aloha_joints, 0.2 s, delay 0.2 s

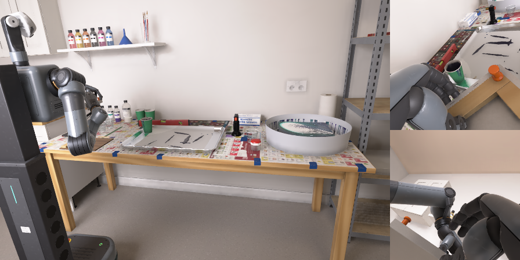R joints -29 19 -27 128 -42 27 51, 412 -35 331, 69 68 -27, 19 19 96, 39, tips 17 19 123, 26 74 124, 6 75 124, -15 75 121. L joints 40 23 -22 103 56 -87 9, 580 19 299, -19 -19 -96, -70 71 0, 26, tips 17 -31 123, 26 -74 124, 6 -74 124, -14 -43 56. Torso joints 716. Base. Camera -928 -974 603, 93 19 -31, 18 -98 -6
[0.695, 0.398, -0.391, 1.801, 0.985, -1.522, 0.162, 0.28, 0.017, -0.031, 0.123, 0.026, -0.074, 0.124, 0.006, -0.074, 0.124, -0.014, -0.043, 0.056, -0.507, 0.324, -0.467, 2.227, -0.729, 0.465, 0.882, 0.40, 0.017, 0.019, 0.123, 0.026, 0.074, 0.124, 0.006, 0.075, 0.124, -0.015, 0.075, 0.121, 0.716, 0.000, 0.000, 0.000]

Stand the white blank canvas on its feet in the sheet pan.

[0.696, 0.399, -0.391, 1.801, 0.985, -1.525, 0.164, 0.13, 0.026, -0.078, 0.094, 0.024, -0.048, 0.116, 0.006, -0.046, 0.112, -0.013, -0.043, 0.056, -0.416, 0.257, -0.498, 2.135, -0.769, 0.455, 0.889, 0.41, 0.017, 0.019, 0.123, 0.026, 0.075, 0.125, 0.006, 0.074, 0.124, -0.015, 0.075, 0.121, 0.716, 0.000, 0.000, 0.000]
